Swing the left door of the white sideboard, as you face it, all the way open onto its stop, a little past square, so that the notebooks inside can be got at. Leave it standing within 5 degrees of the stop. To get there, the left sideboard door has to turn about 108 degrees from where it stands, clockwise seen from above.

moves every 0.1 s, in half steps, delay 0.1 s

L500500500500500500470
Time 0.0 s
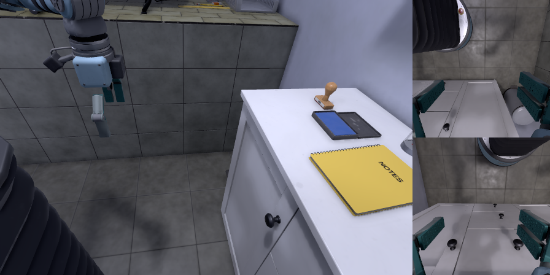C542 R525596219500600500485500599120e468555211 L451575348500600500484500599120e398520378

L515504496498500496500
L540512489497498488500
L567522480496498479500
L586528472495496473500
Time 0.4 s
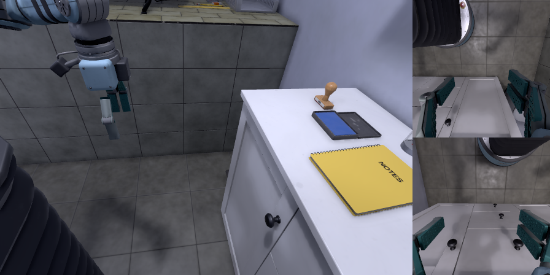C542 R525596219500600500485500599120e468555211 L458578346508600498484504599090e400534372

L599532465495496471500
L603534464495496471500
L603536464496496469500
L601536466498496470500
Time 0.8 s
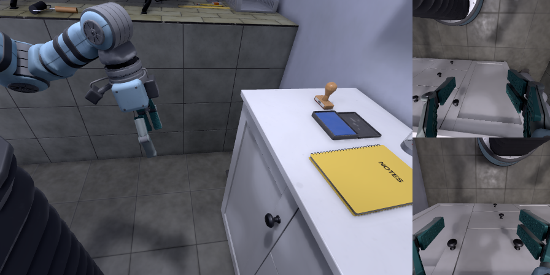C542 R525596219500600500485500599120e468555211 L479585339526596493483512598090e411557352

L601538466497496471500
L599540465497496471500
L599542465497496473500
L597542465497496473500
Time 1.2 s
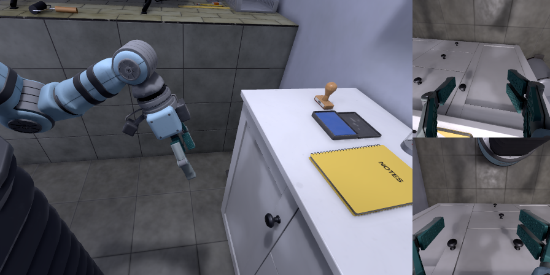C542 R525596219500600500485500599120e468555211 L500594332543590491483518597090e420565334

L595544465497496475500
L593546465497496477500
L593546467498496480500
L593550467498496480500
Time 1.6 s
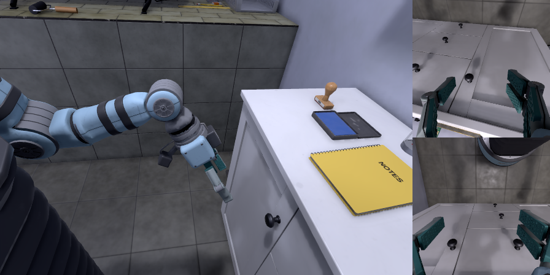C542 R525596219500600500485500599120e468555211 L520604325555583489484523596090e429566321

L586552468498496482500
L576550471500498486500
L565546475499498490500
L555542478
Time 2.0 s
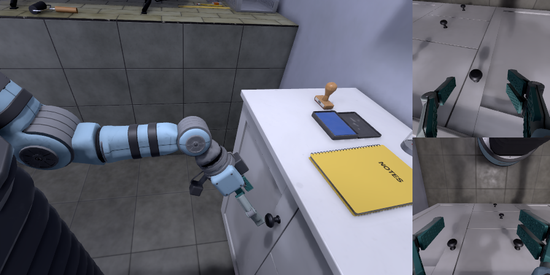C542 R525596219500600500485500599120e468555211 L537615318562577488486526596090e442561315

L540534485500498496500
L529528491
L519518496
hold
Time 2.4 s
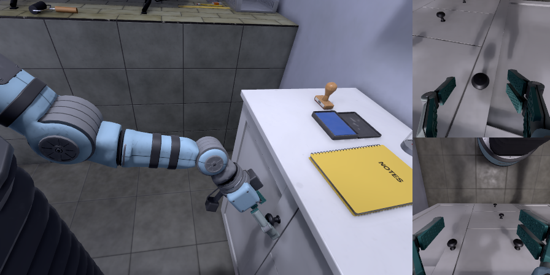C542 R525596219500600500485500599120e468555211 L543621315564576488486526595090e451556314

hold
hold
L500502500500500500460
L504508498500500500460
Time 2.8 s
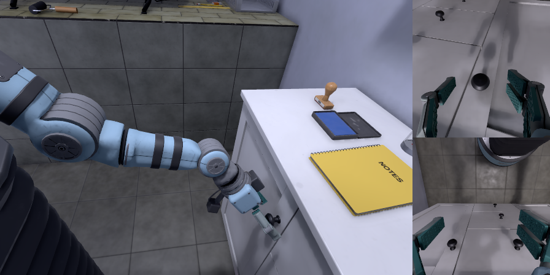C542 R525596219500600500485500599120e468555211 L544621316564576489486526595088e451555314

L508512497500500500460
L506508499500500500460
L502502498500500500460
L500500500500498500463
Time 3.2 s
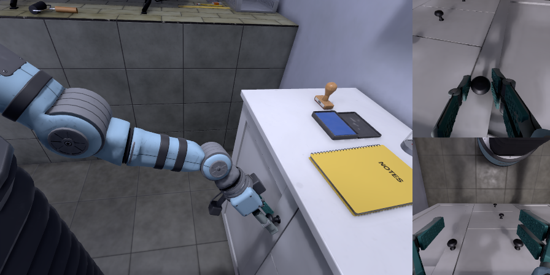C542 R525596219500600500485500599120e468555211 L545623315564576488486526595033e454553314

L500500502
hold
hold
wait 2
L488500501500504500500
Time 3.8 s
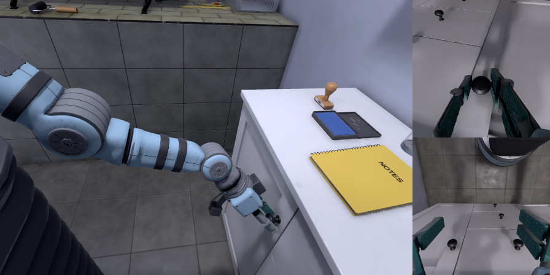C542 R525596219500600500485500599120e468555211 L545623315564576489485526595033e454553314

L474500501500508500500
L460500501500512500500
L447500502500516500500
L429500504500520500500
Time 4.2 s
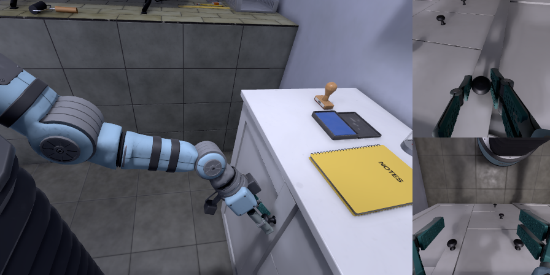C542 R525596219500600500485500599120e468555211 L540623315563576485491526596033e445560315

L417500506500524502500
L404500513500528502500
L403500519500528502500
L405502523502528502500
